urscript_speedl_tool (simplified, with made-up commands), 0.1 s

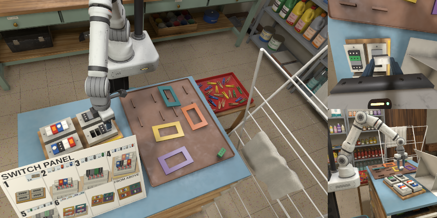R -163 793 483, 1 100 0, 57 -1 -82, 44. Base. Camera 1779, 8 81 58, 99 -10 0

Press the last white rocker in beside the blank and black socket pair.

speedl(in_tool([-0.107, -0.058, 0.042, 0.03, 0.03, 0.17]), a=5)
rq_move(175)
set_base([0.000, 0.000, 0.00])
